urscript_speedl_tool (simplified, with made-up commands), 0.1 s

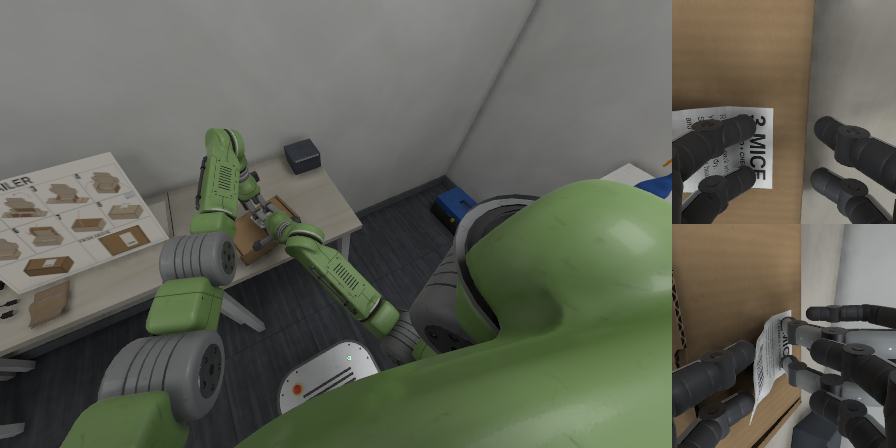R -214 596 418, -57 53 63, -36 -85 39, 33, tips 18 -24 147, 18 24 146, -18 24 146, -18 -28 147. L -271 621 481, 1 100 0, -68 1 74, 35, tips 19 26 146, 18 -25 146, -18 -26 147, -18 26 146. Base. Camera 1480, 0 83 56, 100 0 0

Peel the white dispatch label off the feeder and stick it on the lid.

right: speedl(in_tool([0.004, -0.014, -0.024, 0.00, 0.00, 0.00]), a=5)
right: rq_move(188)
right: set_thumb([0.000, 0.000, 0.000])
right: set_index([0.000, 0.000, 0.000])
right: set_middle([0.000, 0.000, 0.000])
right: set_ring([0.000, 0.013, -0.006])
left: speedl(in_tool([0.000, 0.000, 0.000, 0.00, 0.00, 0.00]), a=5)
left: rq_move(166)
left: set_thumb([0.000, 0.000, 0.000])
left: set_index([0.000, 0.000, 0.000])
left: set_middle([0.000, 0.000, 0.000])
left: set_ring([0.000, 0.000, 0.000])
set_base([0.000, 0.000, 0.00])
